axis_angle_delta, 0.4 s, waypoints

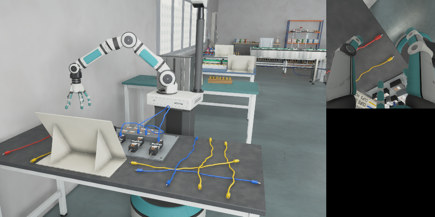R 353 -541 978, 0 0 -100, -8 100 0, 134, tips 0 -76 150, 90 -29 145, 44 60 150, -43 60 150, -88 -29 147. Base. Camera 1771 751 1499, -87 -40 -29, -42 91 1

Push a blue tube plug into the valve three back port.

position: 0.0 0.0 0.0; gripper: 15.8; thumb: 0.0 -1.4 -0.4; index: -0.5 0.2 0.2; middle: 0.9 1.3 -0.4; ring: -1.0 1.3 -0.4; little: 0.2 0.1 -0.1
base: 0.0 0.0 0.0
